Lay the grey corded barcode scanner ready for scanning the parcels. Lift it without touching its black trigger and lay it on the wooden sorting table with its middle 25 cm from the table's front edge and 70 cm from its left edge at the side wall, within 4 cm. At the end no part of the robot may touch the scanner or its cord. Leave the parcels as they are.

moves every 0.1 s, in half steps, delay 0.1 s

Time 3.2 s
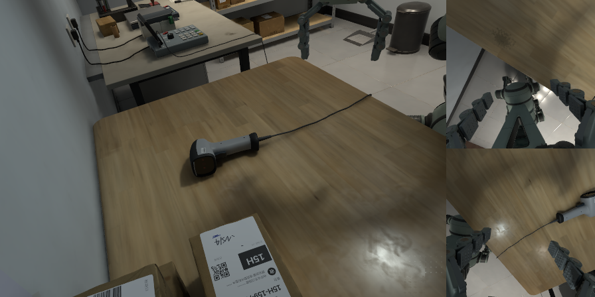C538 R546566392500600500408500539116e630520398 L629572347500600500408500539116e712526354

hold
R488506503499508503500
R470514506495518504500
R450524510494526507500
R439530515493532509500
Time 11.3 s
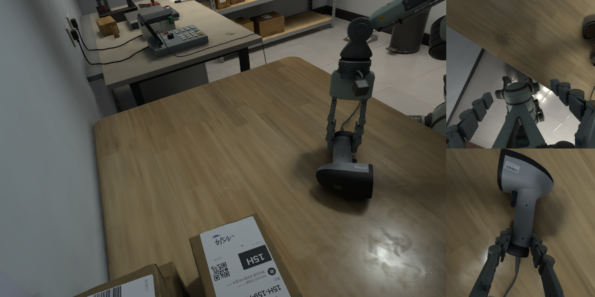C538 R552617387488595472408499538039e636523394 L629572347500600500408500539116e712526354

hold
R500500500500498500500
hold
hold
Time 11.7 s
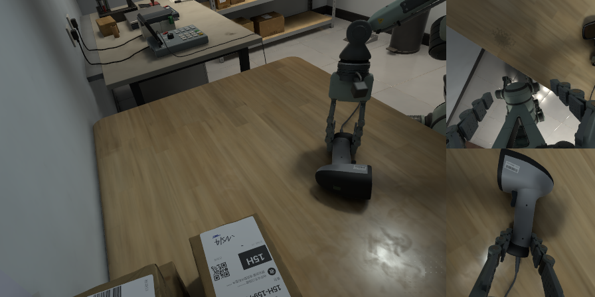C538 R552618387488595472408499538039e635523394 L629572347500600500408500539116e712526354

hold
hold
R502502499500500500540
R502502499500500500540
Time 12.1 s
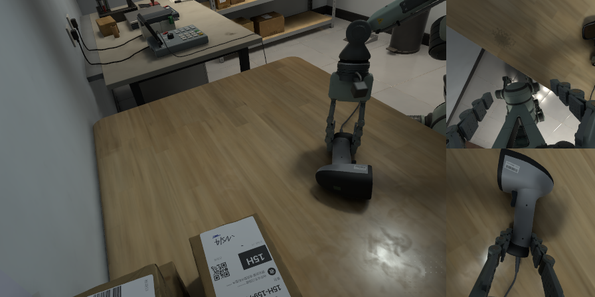C538 R552618387488595472407500538039e635523394 L629572347500600500408500539116e712526354

R500502500499500498540
R497500499500500500538
R500500500500500500500
hold
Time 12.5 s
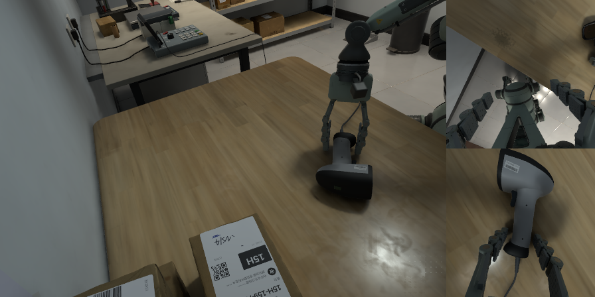C538 R552618387488595471407500538065e635523394 L629572347500600500408500539116e712526354

R500500500
hold
R500486500500500500523
R500462500
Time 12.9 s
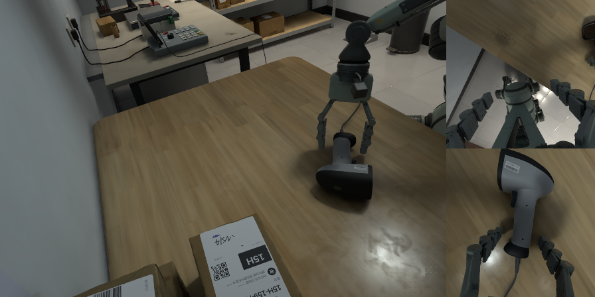C538 R552618387488595471407500538080e635523394 L629572347500600500408500539116e712526354

R500434500500500500532e524486516
R500412500e528482521
R500402500e528484521
R500410500e520488517
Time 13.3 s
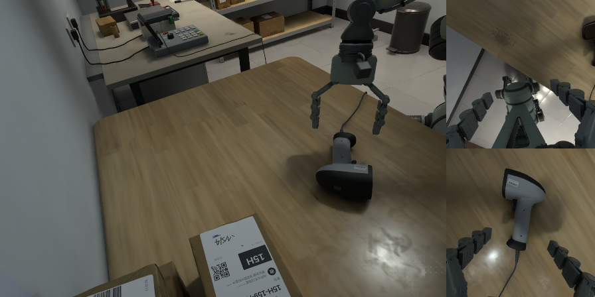C538 R552605387488595471407500538116e640520397 L629572347500600500408500539116e712526354

R498434501e512492512
R498470501e505496507
R500494500
hold
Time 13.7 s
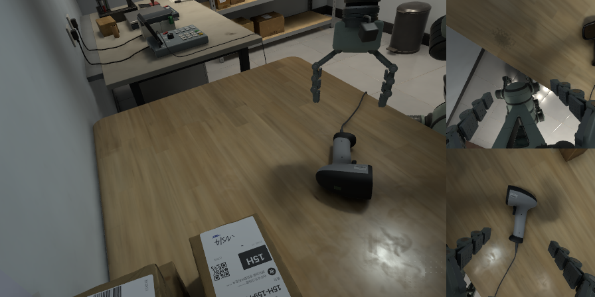C538 R552590387488595471408500538116e643518400 L629572347500600500408500539116e712526354

hold
hold
hold
hold
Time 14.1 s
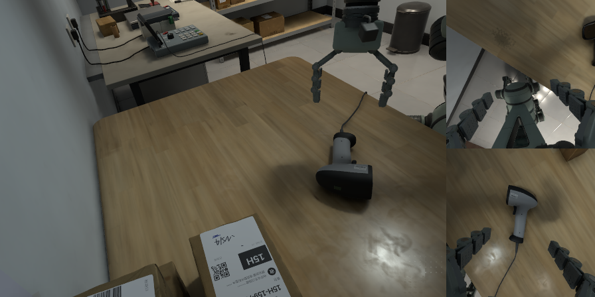C538 R552590387488595471407500538116e643518400 L629572347500600500408500539116e712526354

hold
hold
hold
hold
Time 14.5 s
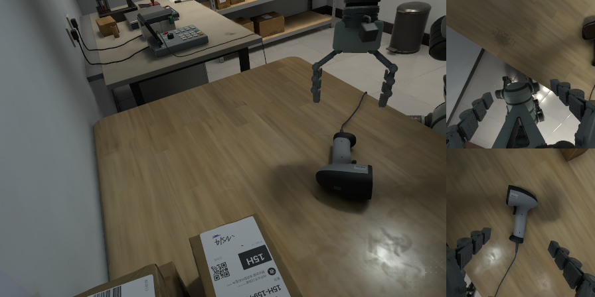C538 R552590387488595471407500538116e643518400 L629572347500600500408500539116e712526354

done
